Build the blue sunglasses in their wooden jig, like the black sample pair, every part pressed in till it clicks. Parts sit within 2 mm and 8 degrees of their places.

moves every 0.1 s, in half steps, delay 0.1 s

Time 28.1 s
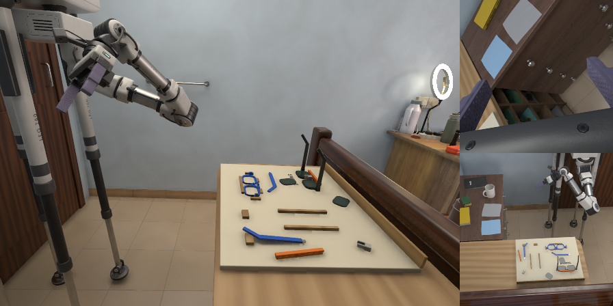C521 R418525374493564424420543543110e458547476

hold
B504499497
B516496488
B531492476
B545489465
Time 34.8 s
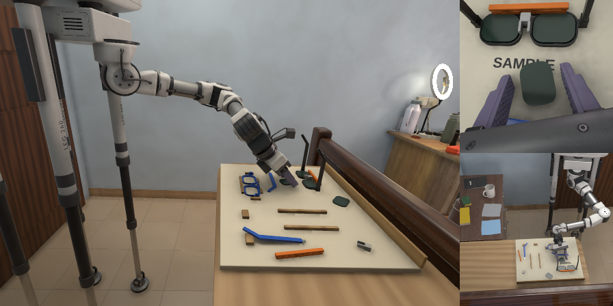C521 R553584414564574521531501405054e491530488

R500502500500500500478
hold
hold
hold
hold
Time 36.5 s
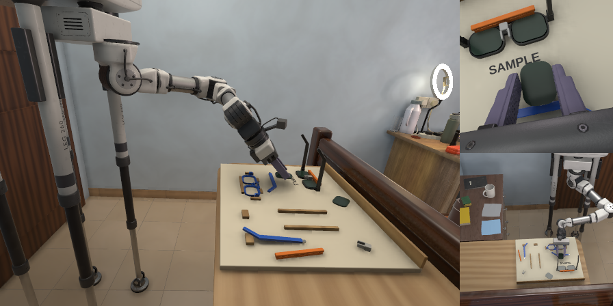C521 R547577410567574495491501400037e484524500

R454496470500572500500
R453498472499570502500
R455498473499568502500
R457502473501566503500
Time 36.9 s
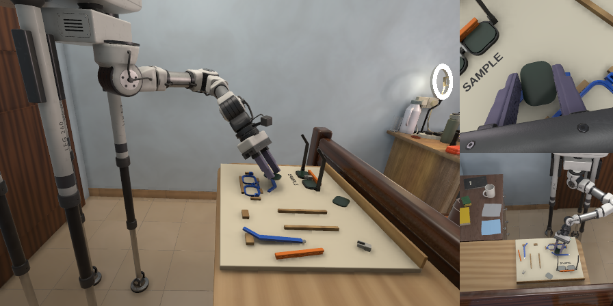C521 R536575403553574459438501421037e474514512

R459506474502564501500e497428497
R461508475500562500500e509420480
R466510477500558500500
R473510482500554500500
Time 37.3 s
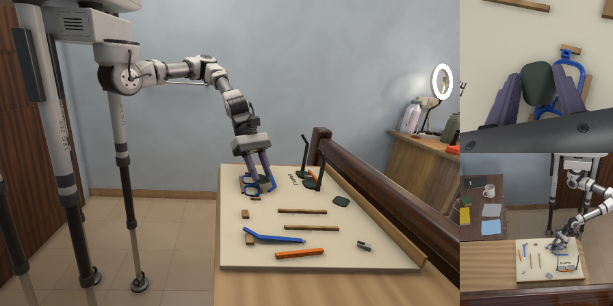C521 R528576398532575442412501453037e474502511

R475512483500552500500
R478512486500544500500
R484508491500530500500
R491504496500516500500
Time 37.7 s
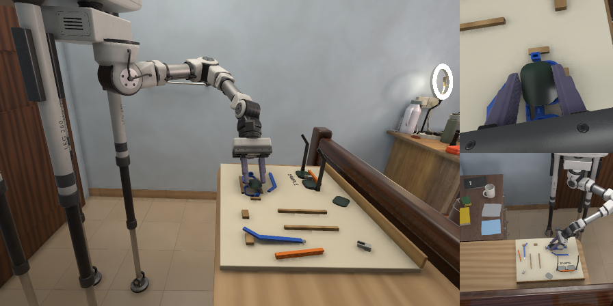C521 R523579395509575434401501487037e476508510

hold
hold
hold
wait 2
R500504500
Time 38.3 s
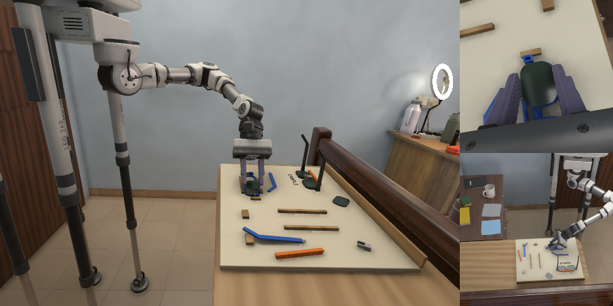C521 R522579394504574433400501494037e476512510

R501506498498502499500
R501510498
R500510500500500500500
R500510500
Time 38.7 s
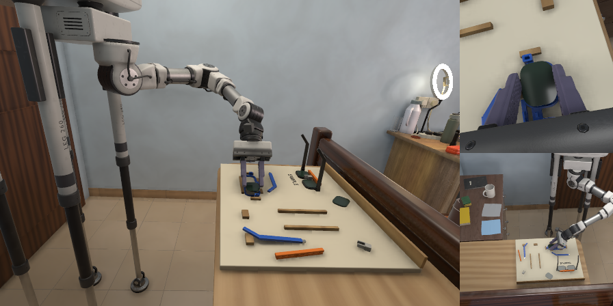C521 R522581394504574433400501495037e476513510

R500508500500500500510
R500504500500500500506
hold
hold
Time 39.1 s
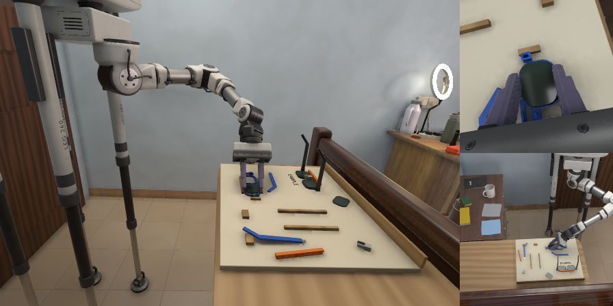C521 R522582394504574433400501495043e476514510

hold
R496498498
R496494498
R496492498
R500494500
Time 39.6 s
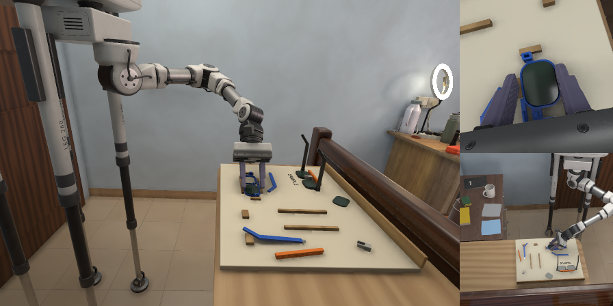C521 R522582394504574433400501495043e476513510

hold
hold
R500500500500500500471
hold
hold
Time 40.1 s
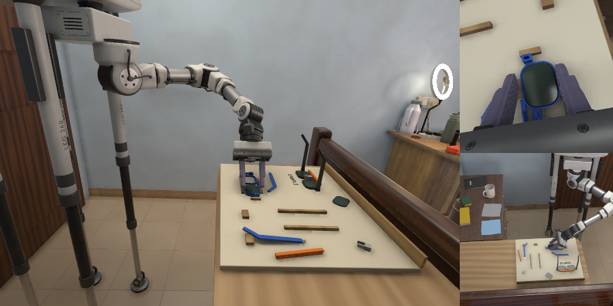C521 R522581394504574433400501495043e476513510

hold
hold
hold
hold
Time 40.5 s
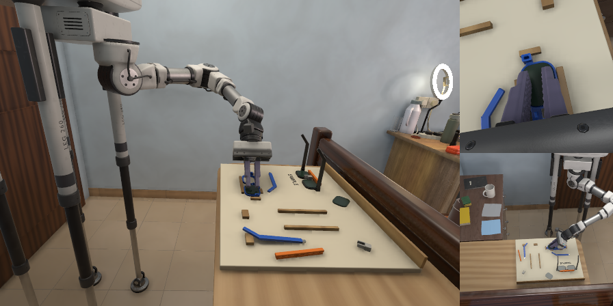C521 R522581394504574433400501495014e476513510

R500504500
R500508500
R500512500
R500512500
R500516500
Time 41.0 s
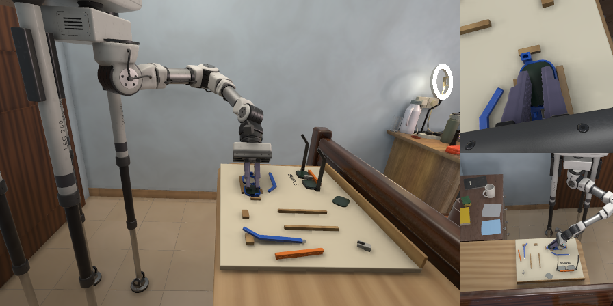C521 R522582394504574433400501495014e476514510

R500520500
R500524500
R500530500
R500534500
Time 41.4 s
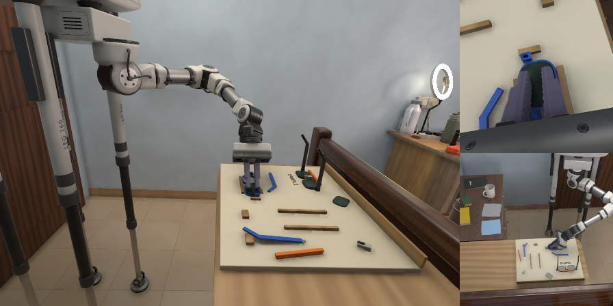C521 R522582394505573432400502495014e476515510

R500538500
R500542500
R503504499502500501500
R501506498504500502500
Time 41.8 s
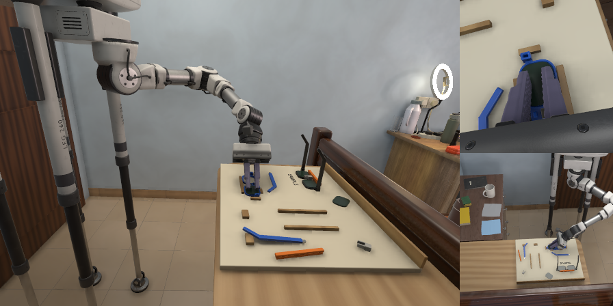C521 R522582394505572431400502495014e475516510

hold
R500506500
hold
hold
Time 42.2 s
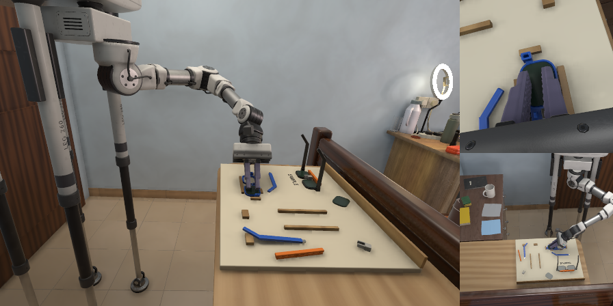C521 R522582394504573431400501495014e476515510

R498500499504498502500
R501492498504496502500
R507480488502486501500
R515472480503474499540
